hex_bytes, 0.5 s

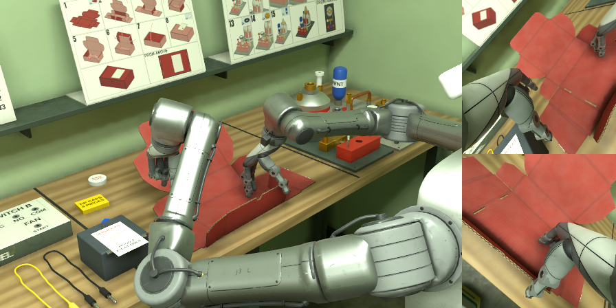R 77 736 1312, 26 95 -19, -75 32 58, 104, tips 9 -9 132, 25 108 136, 6 114 135, -11 113 131. L -156 648 1171, 1 100 -9, 37 -9 -92, 67, tips 9 6 134, 16 -108 135, 7 -47 81, -10 -43 71. Base. Camera 1573, -1 43 90, 100 2 0

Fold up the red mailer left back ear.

8008008008008008000167FE7E58098008008007F47E38118008008007CE6B69A07D9874418A098297237A880A8E37B4800800800800800800800800800
